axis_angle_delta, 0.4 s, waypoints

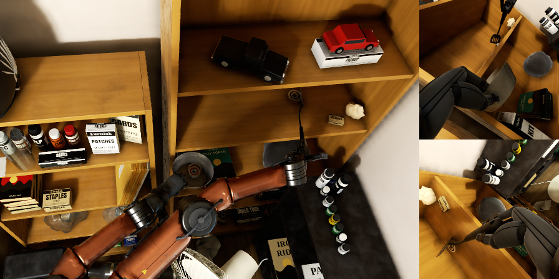R -140 -924 1190, 40 -91 -11, -36 -5 -93, 1, tips 16 32 105, 19 63 109, 6 27 73, -9 36 47. L 111 -614 1067, -2 -54 -84, 5 84 -54, 0, tips 12 -33 104, 17 -43 106, 2 -42 105, -10 -45 101. Camera -170 -172 2214, 23 -48 -85, -82 -57 10

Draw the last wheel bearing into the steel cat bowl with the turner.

right position: 0.8 0.8 0.3; rotation: 0.16 0.09 0.98 6.0; gripper: 0.0; thumb: 0.2 1.9 -0.8; index: -0.2 -1.9 -0.3; middle: 0.0 -0.1 -0.2; ring: 0.0 0.0 0.1
left position: 0.0 0.0 0.1; rotation: -0.99 -0.12 0.01 0.4; gripper: 0.0; thumb: 0.2 -3.2 -1.8; index: -0.1 2.1 -1.1; middle: 0.3 1.0 -0.6; ring: 0.0 0.3 -0.2
